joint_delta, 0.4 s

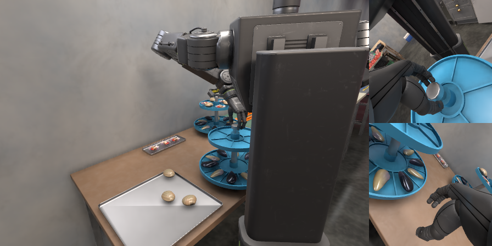R joints 71 55 -119 121 -148 25 -149, 352 -119 132, 0 0 -100, 43 90 0, 49, tips 13 9 104, 20 70 105, 5 70 105, -8 34 55, -18 33 50. L joints 99 35 -129 129 119 -45 -84, 246 79 242, -2 -2 -100, 87 49 -3, 37, tips 13 -14 104, 20 -64 105, 6 -65 105, -8 -33 55, -18 -33 50. Torso joints 909. Base. Camera -565 217 566, 93 9 -35, 8 -100 -5

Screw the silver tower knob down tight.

R500500500500500500500501t500500500i500500500m500500500r500500500l500500500 L500499500499500499499476t500490499i499505500m500505500r500500499l500500499 B500500500
